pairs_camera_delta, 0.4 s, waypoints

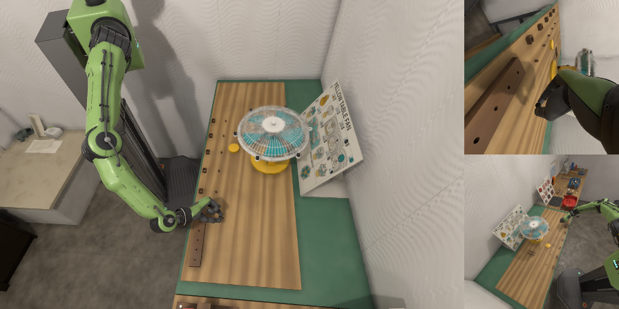R -49 231 878, 75 52 41, 23 -78 58, 1, tips 15 35 124, 16 59 126, 7 44 66, -10 42 59. Base. Camera 887, -7 -61 -79

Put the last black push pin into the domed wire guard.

position x=-1 y=-1 z=+0 rotation rx=+0.7 ry=-0.2 rz=+0.8 grip=-1 thumb thumb_x=+1 thumb_y=+4 thumb_z=-1 index index_x=+1 index_y=-5 index_z=-1 middle middle_x=+0 middle_y=+0 middle_z=+0 ring ring_x=+0 ring_y=+0 ring_z=+0 | base forward=+0 left=+0 turn_left=+0.0
